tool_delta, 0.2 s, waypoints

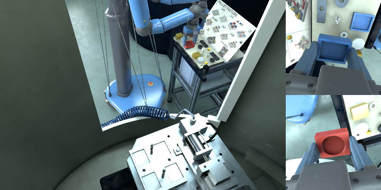R 305 931 1208, 1 100 0, 97 -1 26, 62. L 406 951 1440, 0 100 -1, -94 0 -34, 61. Base. Camera 1252, 0 78 63, 100 0 0

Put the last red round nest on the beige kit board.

R534538512500500493488 L485484508500499496487 B500500500
